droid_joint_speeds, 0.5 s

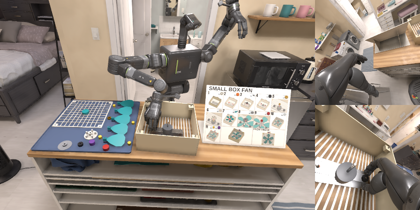R joints 120 68 -123 113 58 -79 94, 481 -397 38, 0 -1 -100, 71 -70 0, 30, tips 15 24 124, 23 69 126, 7 69 125, -10 42 63, -21 39 58. L joints 17 136 47 104 133 -92 43, 262 238 442, 0 0 -100, -100 0 0, 96, tips 15 12 123, 21 -106 124, 4 -106 125, -13 -107 122, -28 -104 102. Torso joints 271. Base. Camera 1128 -680 640, -76 35 -55, 40 92 3

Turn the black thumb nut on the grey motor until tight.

[0.01, 0.34, 0.04, -0.24, 0.82, 0.90, -2.31, 0.69, 0.000, 0.000, 0.000, 0.000, 0.000, 0.000, 0.000, 0.000, 0.000, 0.000, -0.002, 0.004, 0.000, 0.000, 0.000, -0.01, -0.01, -0.01, 0.02, -0.01, 0.01, 0.00, 0.00, 0.000, 0.000, 0.000, 0.000, 0.000, 0.000, 0.000, 0.000, 0.000, 0.000, 0.000, 0.000, 0.000, 0.000, 0.000, 0.004, 0.000, 0.000, 0.000]
